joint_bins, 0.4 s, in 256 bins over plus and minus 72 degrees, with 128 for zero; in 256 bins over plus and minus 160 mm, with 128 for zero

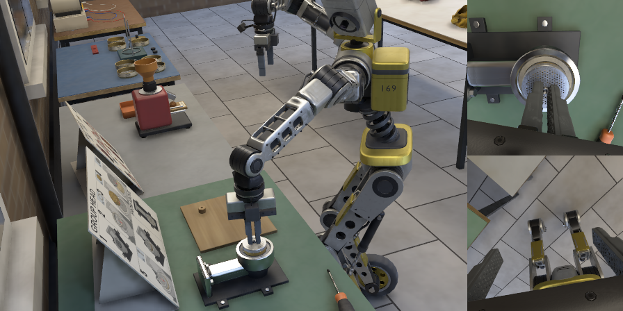R joints 121 14 -86 96 -58 97 -95, 342 9 1131, 0 0 -100, 0 -100 0, 110. L joints -2 114 -49 56 -37 69 54, 213 734 951, 0 0 -100, -94 -34 0, 7. Torso joints 386. Base. Camera -104 1718 1709, 29 -84 -46, -95 -28 -10

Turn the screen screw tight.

128 128 128 128 128 128 128 255 140 123 130 126 114 134 52 1 128 128 128 128
